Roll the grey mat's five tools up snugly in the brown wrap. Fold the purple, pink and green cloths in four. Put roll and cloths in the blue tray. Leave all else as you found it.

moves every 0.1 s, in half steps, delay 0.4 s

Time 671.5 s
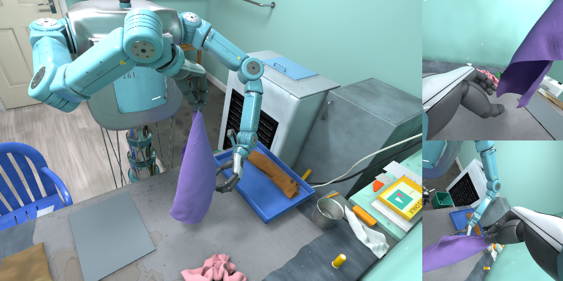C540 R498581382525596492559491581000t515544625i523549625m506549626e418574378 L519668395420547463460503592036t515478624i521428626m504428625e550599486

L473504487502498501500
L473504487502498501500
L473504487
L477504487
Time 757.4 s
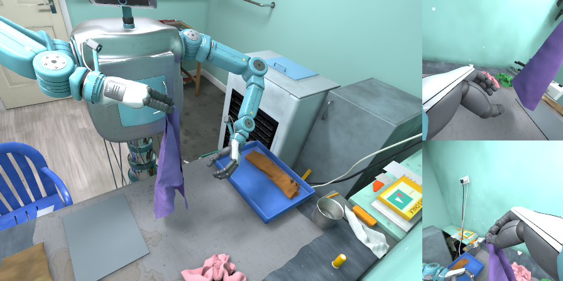C540 R482574371567555550571474434000t513545624i520551625m504554626e368537386 L517658402421547461456500590034t515478624i521429625m504429625e558606506

hold
hold
hold
hold
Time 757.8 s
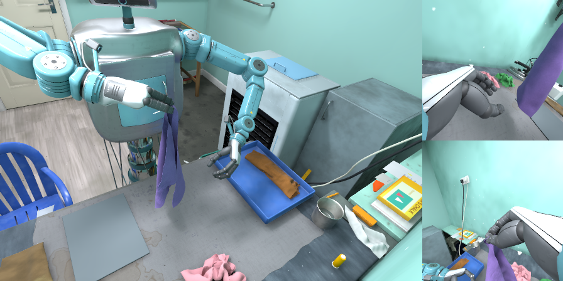C540 R482574371567555550571474434000t513545624i520551625m504554626e368537386 L517658402421547461456500590034t515478624i521429625m504429625e558606506

hold
hold
hold
hold
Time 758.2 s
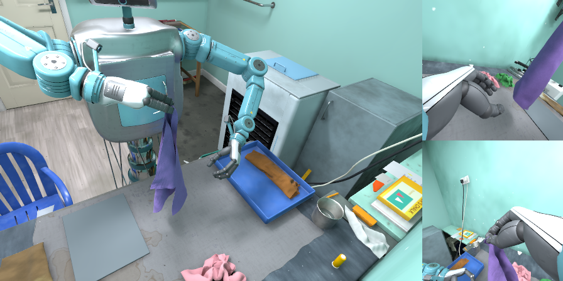C540 R482574371567555550571474434000t513545624i520551625m504554626e368537386 L517658402421547461456500590034t515478624i521429625m504429625e558606506

hold
hold
hold
hold
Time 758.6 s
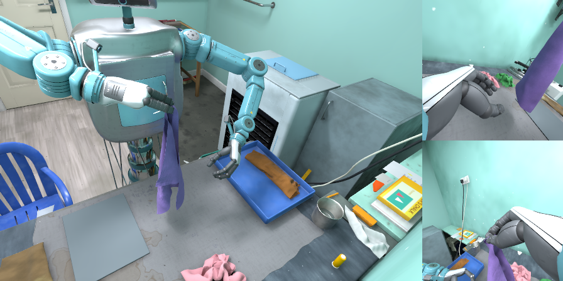C540 R482574371567555550571474434000t513545624i520551625m504554626e368537386 L517658402421547461456500590034t515478624i521429625m504429625e558606506

hold
hold
hold
hold
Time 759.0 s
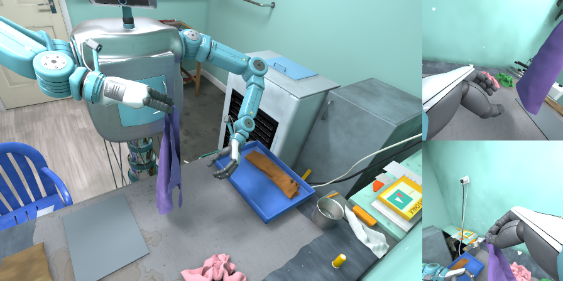C540 R482574371567555550571474434000t513545624i520551625m504554626e368537386 L517658402421547461456500590034t515478624i521429625m504429625e558606506

hold
hold
hold
hold
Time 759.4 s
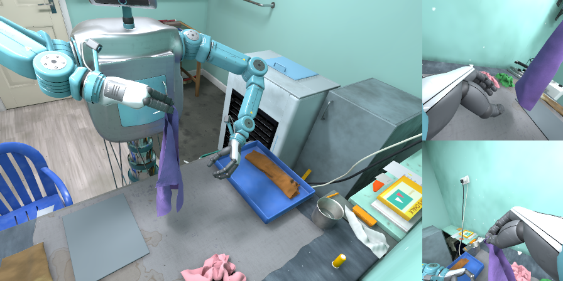C540 R482574371567555550571474434000t513545624i520551625m504554626e368537386 L517658402421547461456500590034t515478624i521429625m504429625e558606506

hold
hold
hold
hold
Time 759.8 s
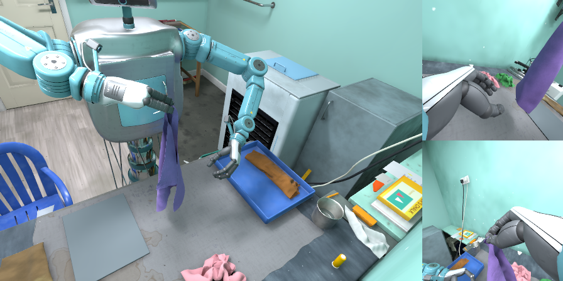C540 R482574371567555550571474434000t513545624i520551625m504554626e368537386 L517658402421547461456500590034t515478624i521429625m504429625e558606506

hold
hold
hold
hold
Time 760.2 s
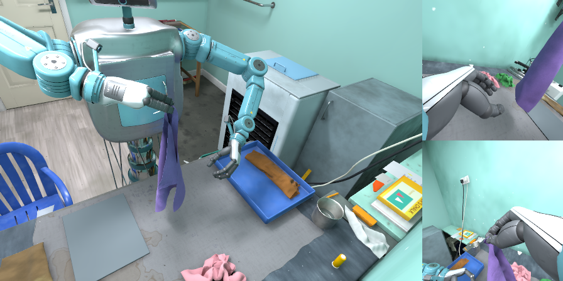C540 R482574371567555550571474434000t513545624i520551625m504554626e368537386 L517658402421547461456500590034t515478624i521429625m504429625e558606506

hold
hold
hold
hold
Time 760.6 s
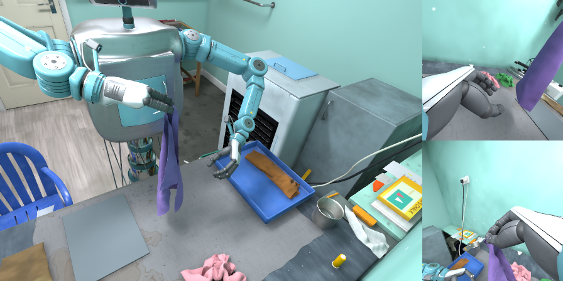C540 R482574371567555550571474434000t513545624i520551625m504554626e368537386 L517658402421547461456500590034t515478624i521429625m504429625e558606506

hold
hold
hold
hold
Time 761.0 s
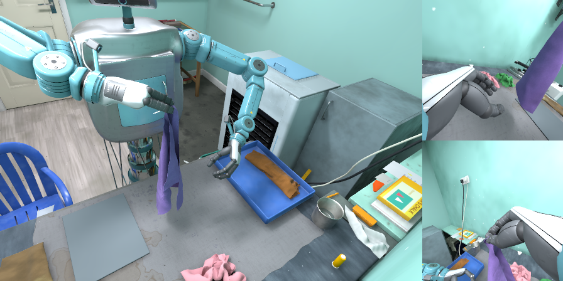C540 R482574371567555550571474434000t513545624i520551625m504554626e368537386 L517658402421547461456500590034t515478624i521429625m504429625e558606506

hold
hold
hold
hold
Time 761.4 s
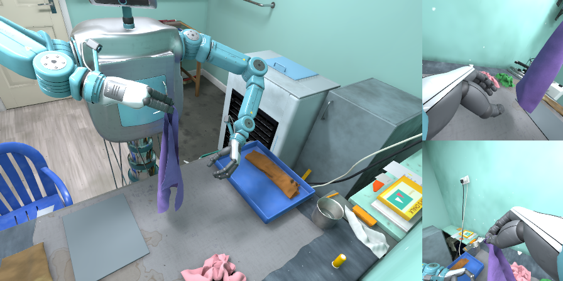C540 R482574371567555550571474434000t513545624i520551625m504554626e368537386 L517658402421547461456500590034t515478624i521429625m504429625e558606506

hold
hold
R499500502496496500500
R499500502491490500500
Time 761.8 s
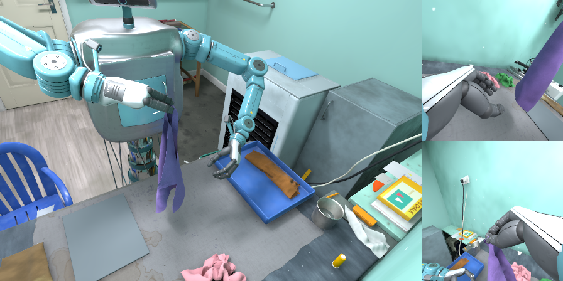C540 R482574371567555550571474434000t513545624i520551625m504554626e368537386 L517658402421547461456500590034t515478624i521429625m504429625e558606506

R501498503485484498500e505508491
R500498504482480499500e505514487
R498500503480476498500
R498498503480476498500e508516486
R500498504479476497500
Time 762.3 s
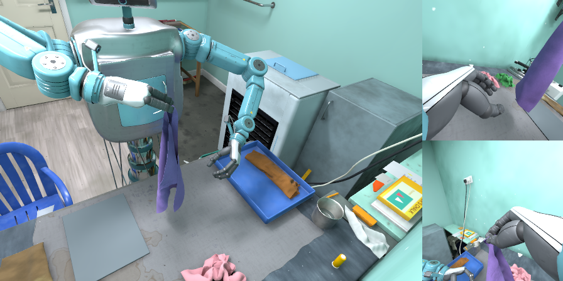C540 R481574371564557551574471439000t513545623i520551625m504554626e368537386 L517658402421547461456500590034t515478624i521429625m504429625e558606506

R500498504479476497500e507520483
R499498506480474498500
R498500503481474496500e510524483
R500500504481474496500e511528481
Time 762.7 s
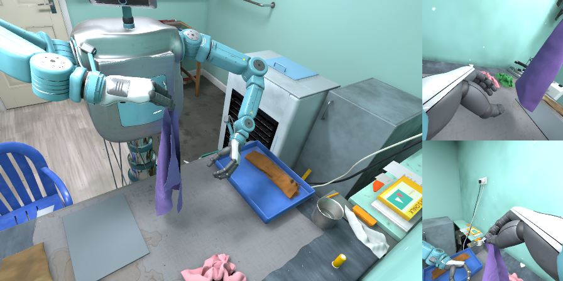C540 R481574372556564552582463457000t513545623i520551625m504554626e369540384 L517658402421547461456500590034t515478624i521429625m504429625e558606506

R498498503482476495500
R497498505482476495500e513522485
R499498506481474494500
R499498506482474495500
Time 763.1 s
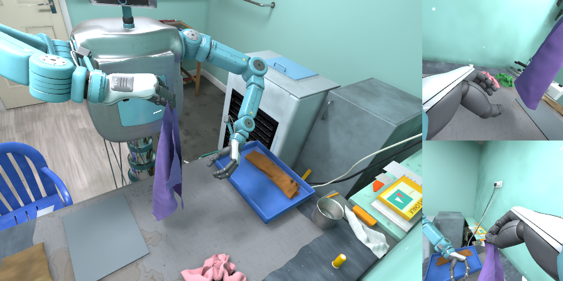C540 R480574373548571552587456479000t512545623i520551625m504554626e371543380 L517658402421547461456500590034t515478624i521429625m504429625e558606506

R499498506481474496500
R499500506481474496500
R499498506482474495500
R499500506482474495500
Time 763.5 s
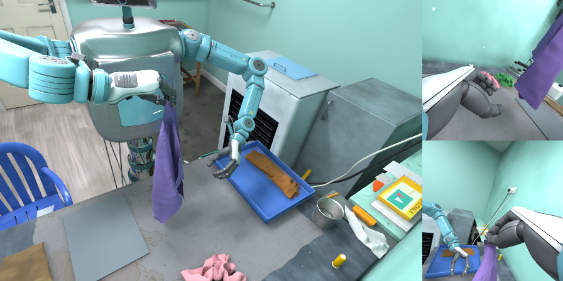C540 R480574374542576550587451502000t512546623i520550625m504555626e374548377 L517658402421547461456500590034t515478624i521429625m504429625e558606506

R499498506482474495500 L501500498499502502500
R499498506483474497500 L501500498499504502500
R499500506483474497500 L502502497501506503500
R498498508481474496500 L502502497500508504500
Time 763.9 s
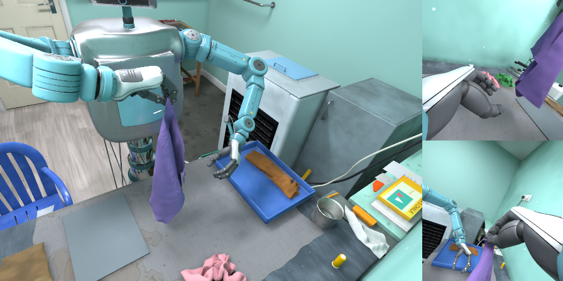C540 R479574375536581547584450522000t512546623i520550625m504555627e380549376 L517658402421547461456500590034t515478624i521429625m504429625e558606506

R496500507481474496500 L503502495498510503500
R498498508480474498500 L502502497498512503500
R499498506480474498500 L503502495498512503500
R499498506481474496500 L504502493497512505500
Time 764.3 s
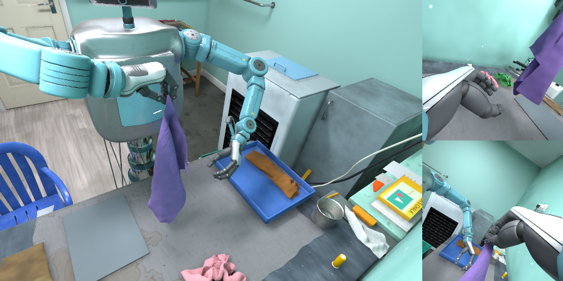C540 R479574377529586542575453546000t512546623i520550625m504555627e386550376 L517658402419546464459500591034t515478624i521429625m504429625e558606505

R499500506480476495500 L504504493499512506500
R499500506480476495500 L504504493500512504500
R498498508479476497500 L503502495500514504500
R498498508480476495500 L504502493499514506500e494510478
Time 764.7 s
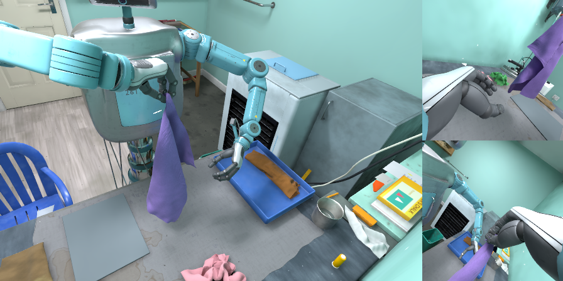C540 R478574378523591534563459566000t511546623i520550625m504555627e392549376 L518659401415543470467500594034t515478624i521429625m504429625e558605501

R496498507480476495500 L504502493499514506500
R497500505480478495500 L503504495499512506500
R497500505482480495500 L503502495500512504500
R497500505485484494500 L503502495500510504500
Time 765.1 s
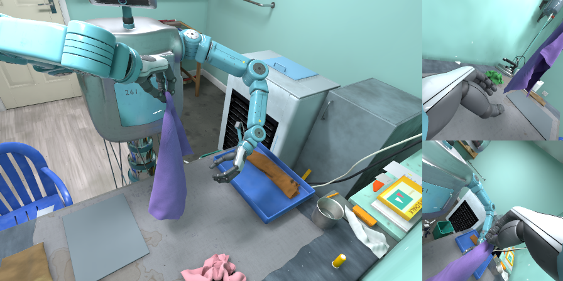C540 R477574379520595524549469581000t511546623i520550625m504555627e398548378 L518659400411539479477500597034t515478624i521429625m504429625e557605496

R498500503489488496500 L502500497499508502500
R499500502494492499500 L501500498499504502500
L500500500
hold
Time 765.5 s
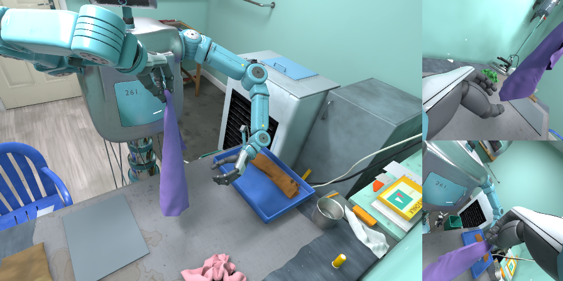C540 R477574380521597514534479591000t511546623i520550625m504556627e400546380 L519660399407535487486499599034t515478624i521429625m504429625e556608491

hold
hold
hold
hold
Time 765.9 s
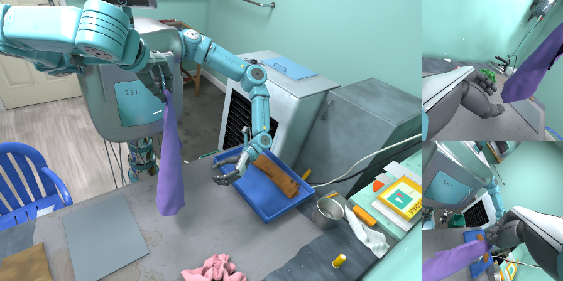C540 R477574380522597511530482594000t511546623i520550625m504556627e401545380 L519660399407534489488500599034t515478624i521429625m504429625e555608488

hold
hold
hold
hold
